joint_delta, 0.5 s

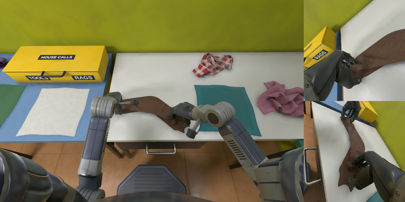R joints 94 31 -113 118 39 -67 -16, 366 -128 800, -1 0 -100, 71 71 -1, 44, tips 15 17 124, 21 77 125, 4 75 125, -13 73 122, -29 75 110. L joints 61 -3 -71 112 -13 -75 16, 440 159 799, 1 0 -100, -99 -14 0, 43, tips 15 -17 124, 21 -76 126, 4 -75 125, -13 -75 123, -29 -75 110. Torso joints 558. Base. Head 0 58. Camera 101 -1 1405, 53 0 -85, 0 -100 0

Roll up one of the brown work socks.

R486554485506519538535503t500498500i500501500m499502500r501505499l502505499 L500500500500500500500504t500501500i500498500m501497500r501498499l501495499 B500500500 E500500
